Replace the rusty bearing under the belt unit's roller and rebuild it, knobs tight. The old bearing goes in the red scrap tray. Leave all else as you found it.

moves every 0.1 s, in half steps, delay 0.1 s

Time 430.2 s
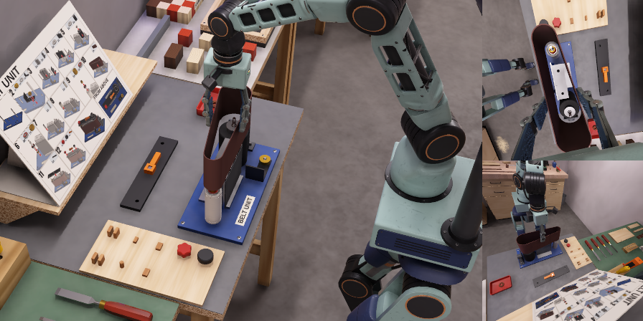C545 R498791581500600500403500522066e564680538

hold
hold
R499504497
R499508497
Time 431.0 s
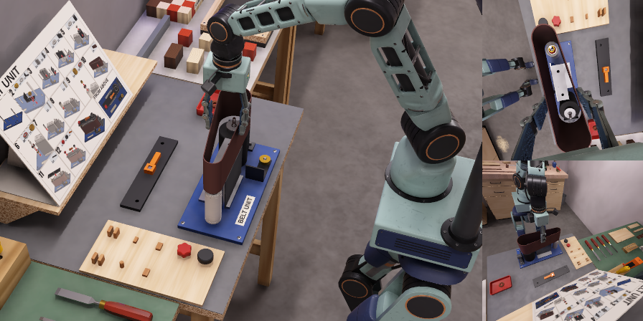C545 R498793580501600501403500522066e563681537

R500510500
R502508501
R502508501
R500510500
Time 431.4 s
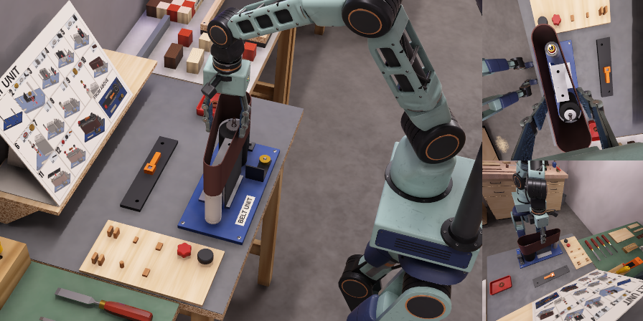C545 R498795580501600501403500522066e562681537

R499510502
R499510502
hold
R500504500
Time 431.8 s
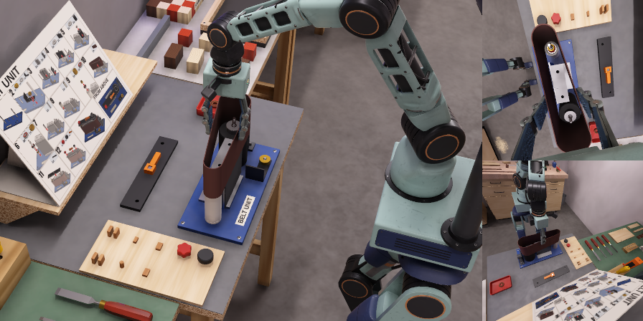C545 R498797580501600501403500522066e561682537

hold
R500500500
hold
R500506500
R500526500
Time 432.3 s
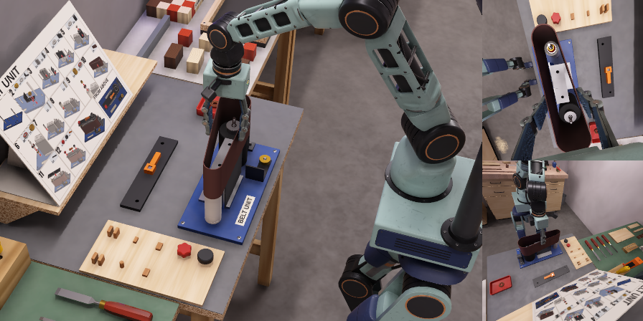C545 R498797580501600501403500522066e561682537

R500548500
R497566501
R499572502
R500568500499500502500
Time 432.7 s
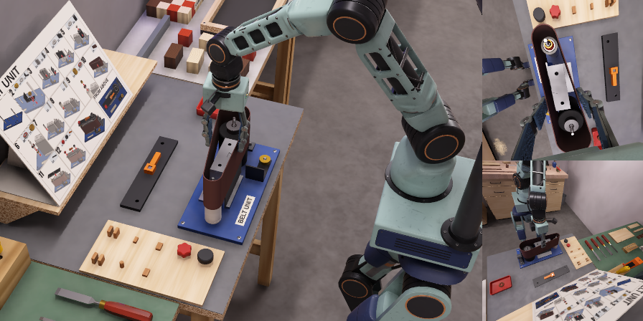C545 R498809581501600501403501522066e555685538

R501558498
R503542499
R503526499
R500510500
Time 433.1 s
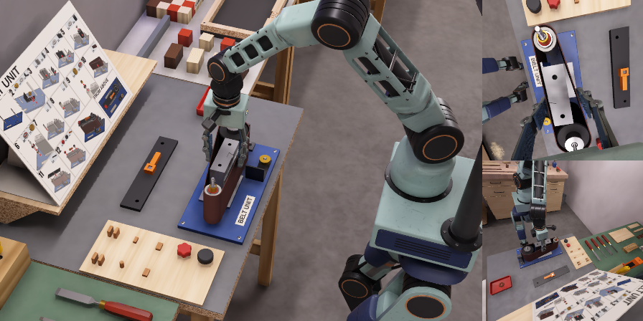C545 R498820580500600501403500522066e549690539

hold
hold
R500500500500500500517
hold
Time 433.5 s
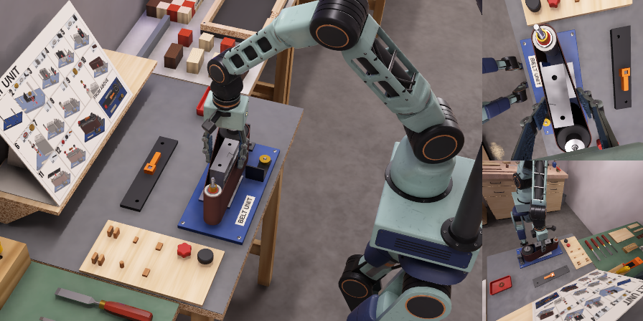C545 R498821580500600501403500522067e548690540

hold
hold
hold
hold
R500476500
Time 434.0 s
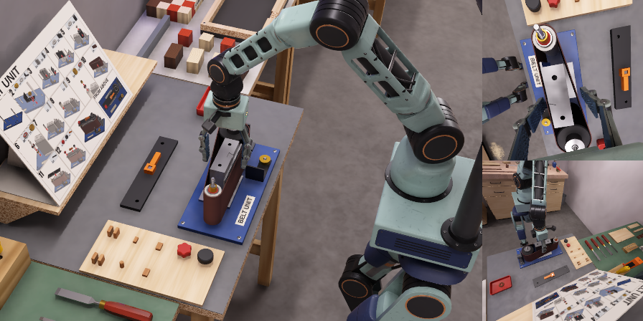C545 R498821580500600501403500522083e548690540

R496450499
R489426501
R478420503500502500486
R453446510500504500500e492508493
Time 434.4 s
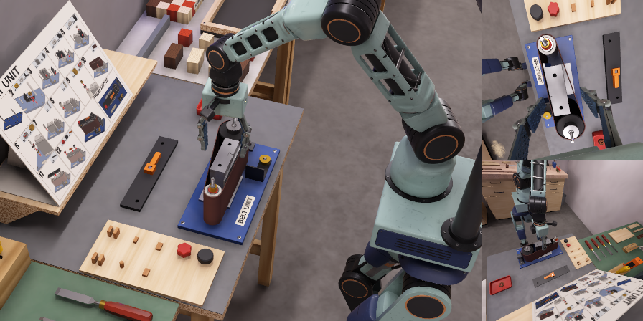C545 R496809580500600501403500522083e553687539

R427482517500506500500
R411518522
R409538528500504500500
R411548528500504500500
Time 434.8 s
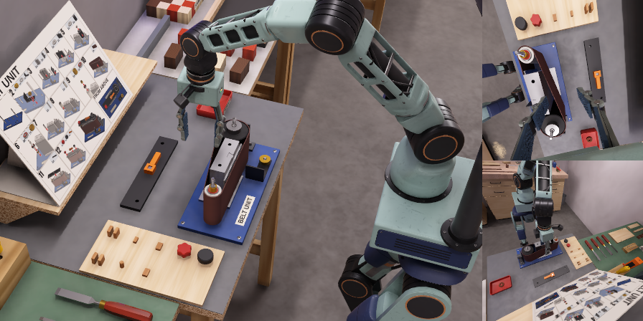C545 R481806584501600501403500526069e547692539

R410554526
R410560524499502502500
R413566523499504502500
R426576521
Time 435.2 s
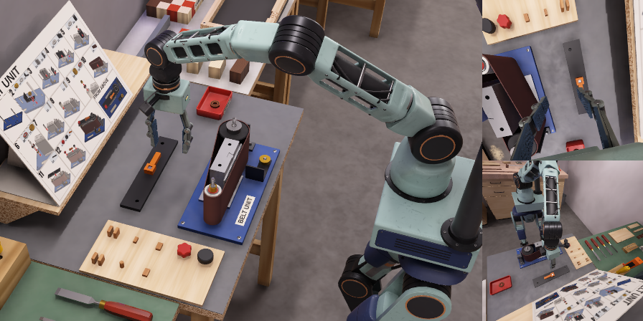C545 R462818589502600500404502528069e531710545

R440580517501502504500
R462570513501504504500
R483550507
R493526502
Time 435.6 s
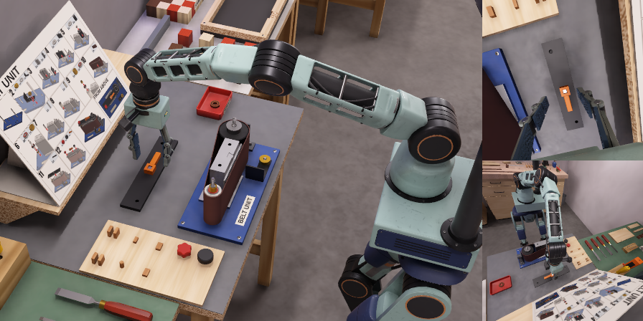C545 R451833592501600500405501530069e522729551

R497508501
hold
R500500500
R498504499
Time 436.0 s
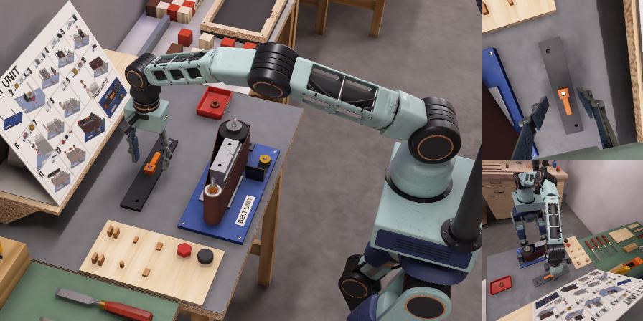C545 R451835592500600501405500530069e521731552

R497520501
R497538503
R497542501
R499534502
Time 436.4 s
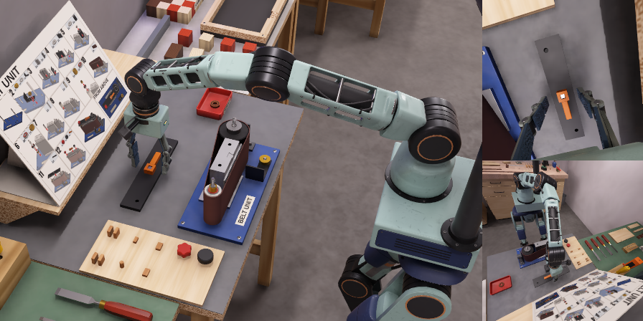C545 R450841593500600501405500530069e521734553

R502520501
hold
hold
R498498499500500500470
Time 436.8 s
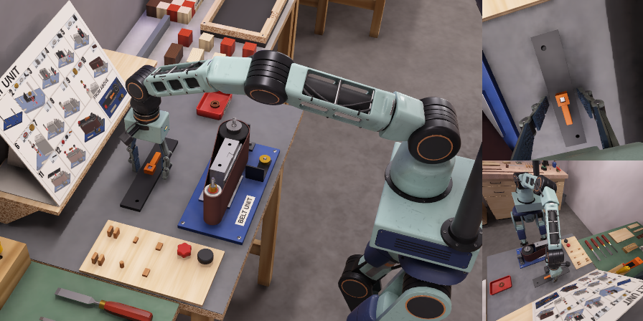C545 R450844593500600501405500530069e520737553

R500500500
hold
R500500500
hold
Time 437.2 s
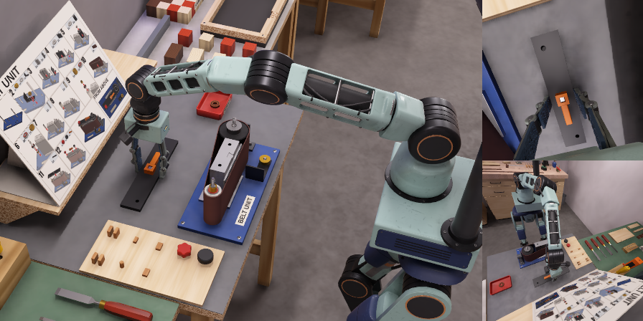C545 R450844593500600501405500530053e520737553

hold
hold
hold
R501478498
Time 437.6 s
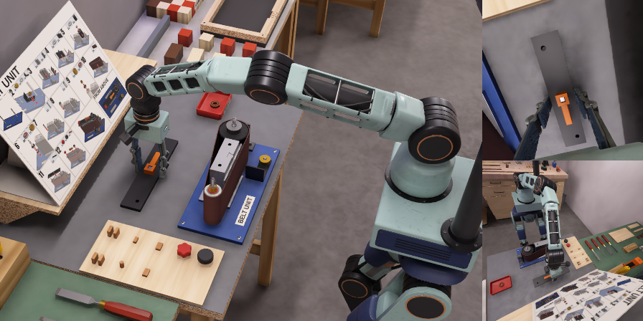C545 R450844593500600501405500530053e520737553

R506454495
R521426492
R542412488
R560408483
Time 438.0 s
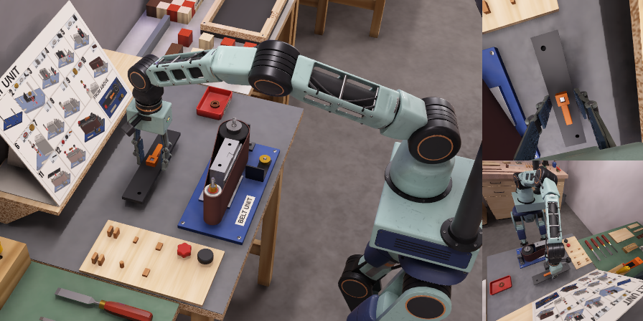C545 R453833592500600501405500530053e522729551

R570416478e544406460
R575424476
R575428476
R579430477
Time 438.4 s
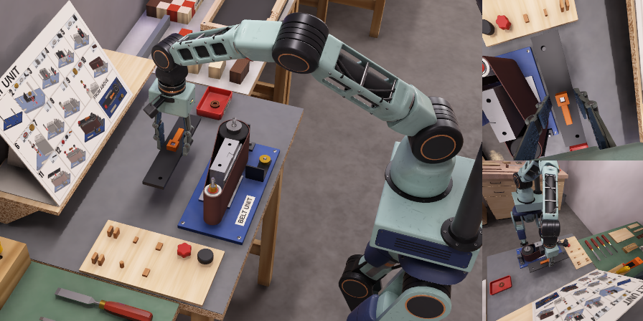C545 R468816587499600501405499530053e532708543

R582428474
R584432474
R586438473
R577460474
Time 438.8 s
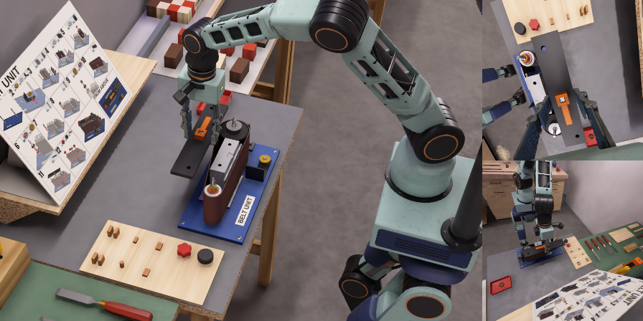C545 R486801582499600501405499530053e548691538

R562486478
R540512487
R519526492
R505520497
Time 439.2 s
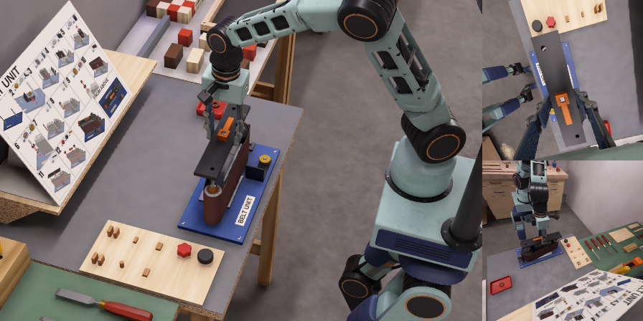C545 R497800578500600501405500530053e560682536

hold
hold
hold
R500500500
R500504500
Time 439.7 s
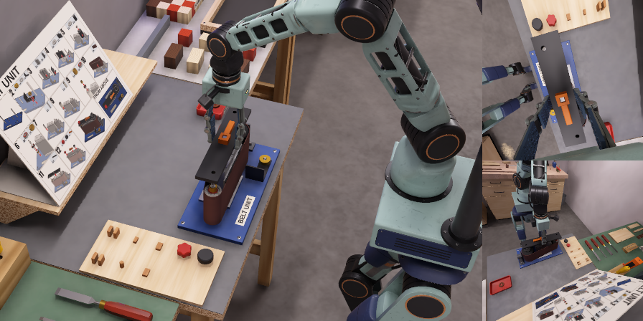C545 R498801578500600501405500530053e559683536

R500508500
R498510499
R497510501
R499508502
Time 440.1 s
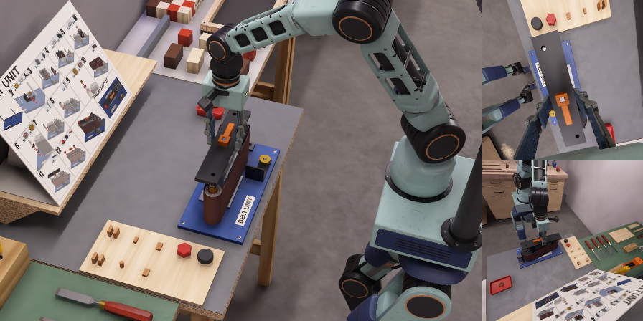C545 R497803578500600500405500530053e558684536

R500508500
R500510500
R500510500
R500510500
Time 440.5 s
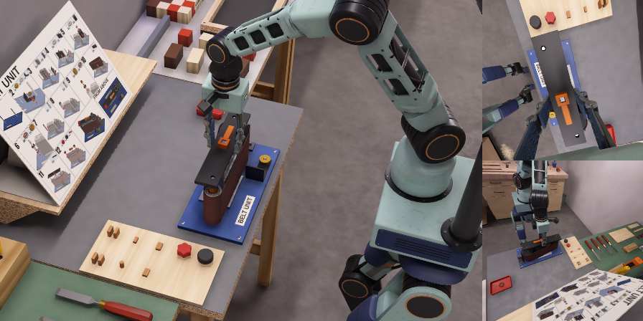C545 R497806578500600501405500530053e556685536

R500508500
R500508500
R500508500
R500510500
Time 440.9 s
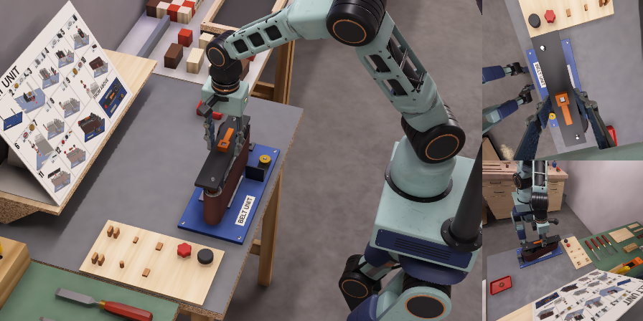C545 R497808578500600501405500530053e555685536

R500508500
R500506500
hold
hold
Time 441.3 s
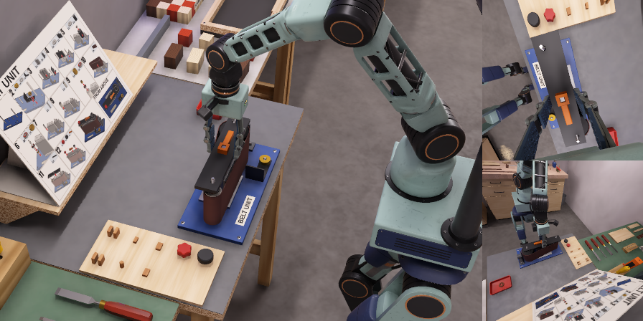C545 R497810578500600501405500530053e554686536

R500500500500500500517
hold
hold
hold
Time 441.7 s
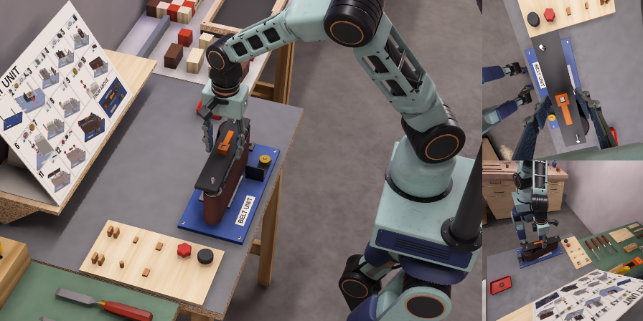C545 R497810578500600501405500530067e554686536

hold
hold
R500482500
R500464500500498500500
R499462497500490500500
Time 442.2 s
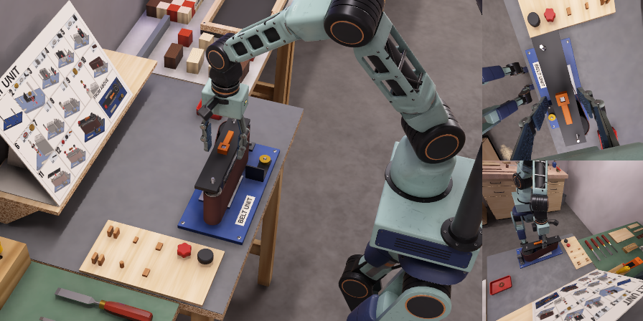C545 R497808578501600501405500530070e555686536

R497472489500480500484
R494482460500466500500
R489486429500456500500
R483488409500456500500
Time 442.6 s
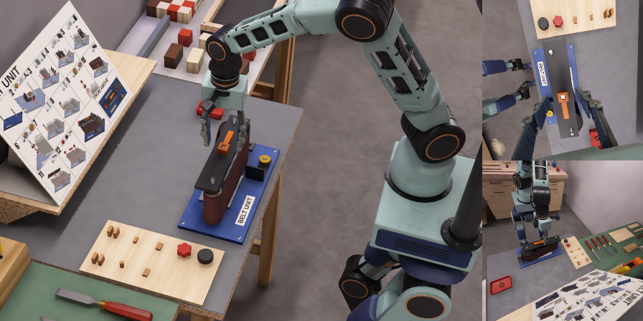C545 R496802574500600501401500516059e559683536

R480492399501460498500
R479494395501458498500
R479498395500454500500
R481502395498448499500
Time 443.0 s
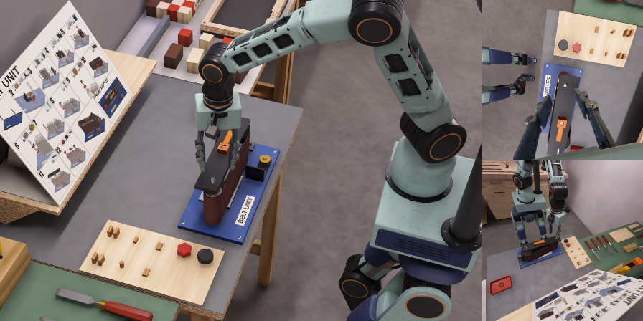C545 R493800553500600501401501483054e563681530

R482510398498444499500e495510471
R482530404498438499500
R486554414498434499500
R488578439499434502500
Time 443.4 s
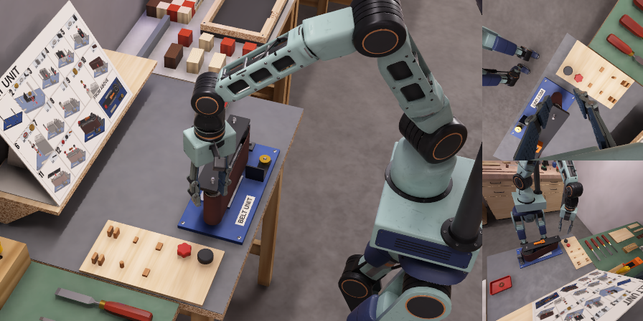C545 R489803530500600501417501444054e562683524

R492596460499436502500
R498602480498444499500
R501594492498452499500
R503570499497466501500
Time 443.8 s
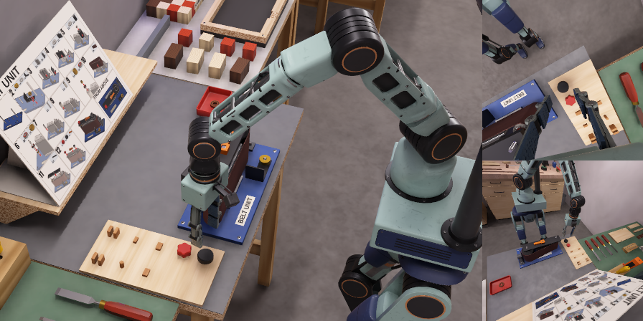C545 R487822520500600501452501412054e551691521

R504546501499478502500
R502522501499488502500
hold
hold
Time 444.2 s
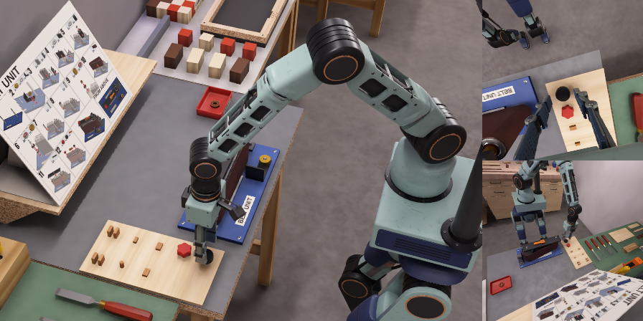C545 R487833520500600501470501405054e545696522

hold
R497518501
R497534501
R497538501
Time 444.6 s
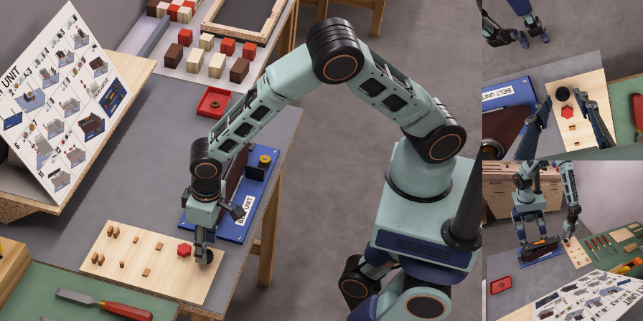C545 R487834520499600500470500405054e544697522

R498528499
R500516500
hold
hold
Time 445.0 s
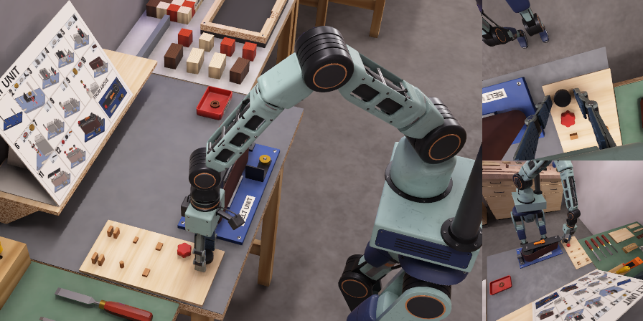C545 R487841520500600501470500405054e541701522

R500498500500500500471
hold
hold
hold
hold
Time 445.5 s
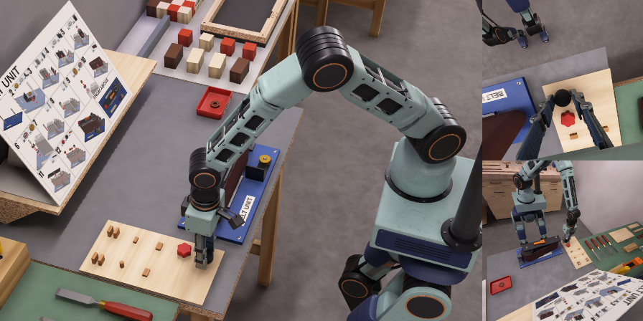C545 R487840520500600501470500405036e541700522

hold
hold
hold
R500478500500490500500
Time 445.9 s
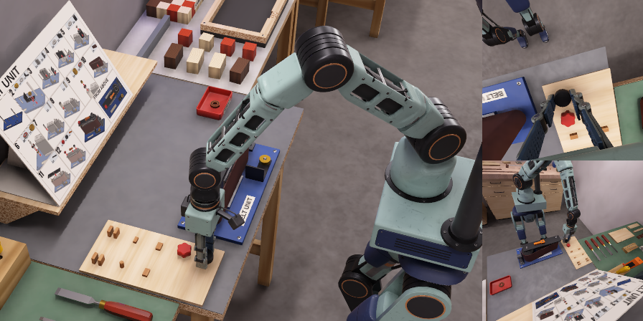C545 R487840520500600501470500405035e541700522

R501452498500478500500
R501422498500458500500
R501406498500442500500
R501396503501432498500
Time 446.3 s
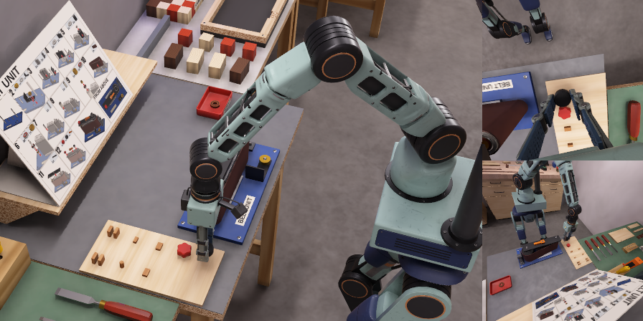C545 R487831519499600500487500401035e546695524

R501396509501426498500
R503400522501420498500
R509408538501414498500
R514424561501408498500
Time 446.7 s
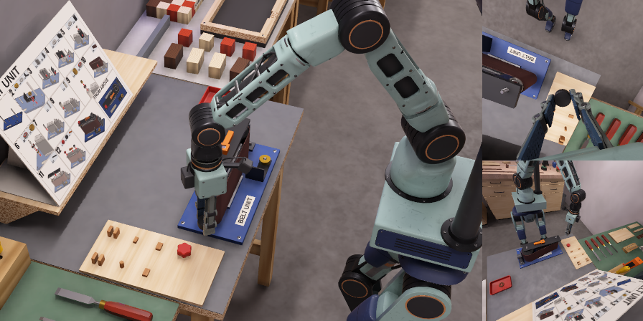C545 R488809521499600500541501409035e557685532

R520446582501406498500
R521472597499412497500
R522490602500422500500
R520498603500426500500
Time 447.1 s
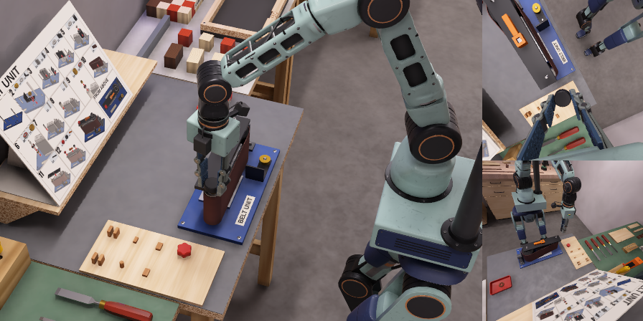C545 R492796537499600500589500454035e566679543

R518500602500428500500e511498533
R517504604503430499500
R519504605503430499500
R521504605502430501500
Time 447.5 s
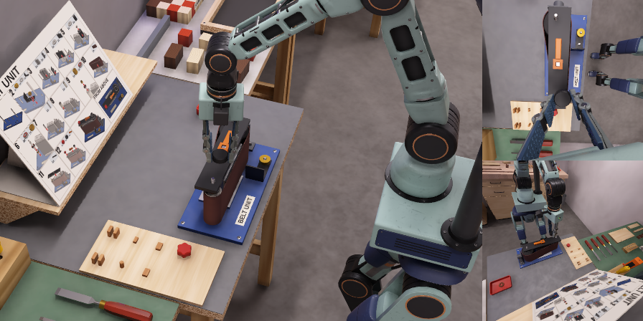C545 R496796560500600499600500506035e569678551

R521504605500432500500
R520504603500438500500
R518504600502446501500
R520508597502442501500
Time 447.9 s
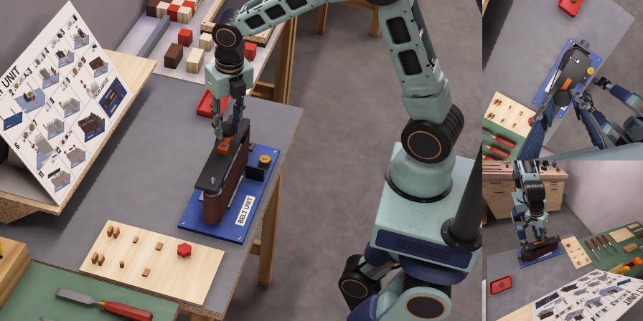C545 R500797583500600499584500554035e570680561

R519512586502438501500
R513514559500444500500e507512544
R508514528500456500500e517514552
R503506509502474501500e517508539
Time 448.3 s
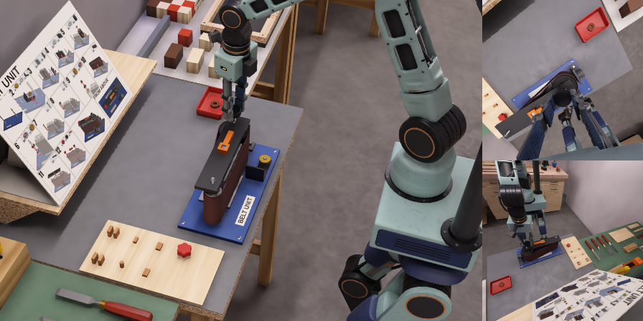C545 R504799601500600499555501584035e571682571

hold
R498498499
hold
R500502500
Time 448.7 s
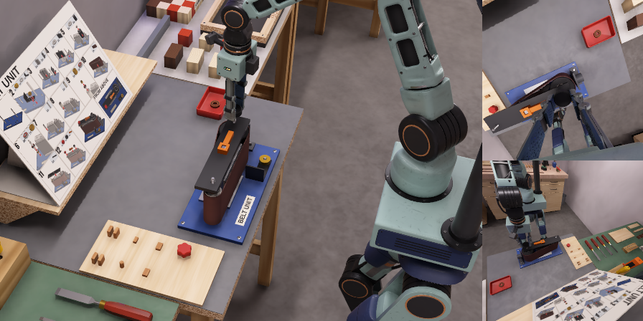C545 R504800603500600500545500590035e573683576

R500504500
R500508500e499506508
R498510499e502508513
R498510499e502506513
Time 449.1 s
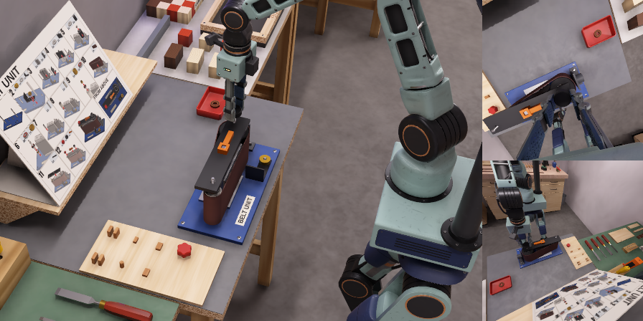C545 R504801603500600500545500589035e573684577

R500508500e500504513
R500508500e503504511
R499510502e502506513
R499510502e502508513
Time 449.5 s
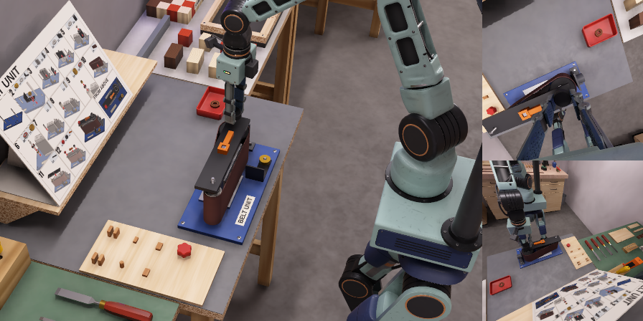C545 R504803603500600500545500589035e573685580

R499506502e501504509
hold
R500500500500500500500
R499500502
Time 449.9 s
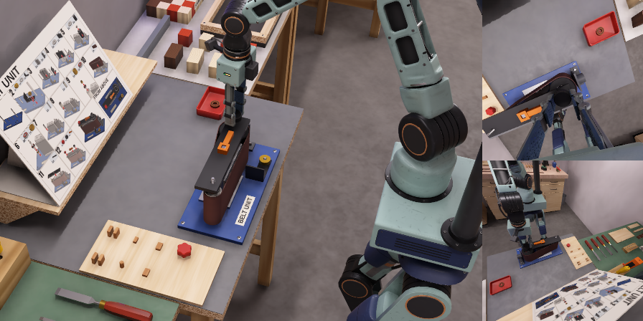C545 R504804603500600499545501589035e573686582

R499500502502500501500
hold
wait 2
R497500503502548501500
R497502501502596501500
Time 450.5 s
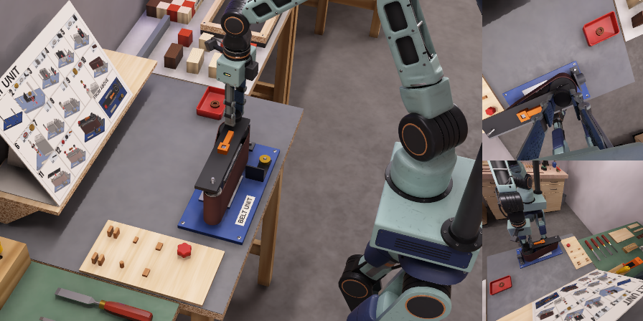C545 R504804603500600499545501589035e574686582

R499502502502614501500
R499502502503616499500
R499502502503616499500
R499502502503618499500
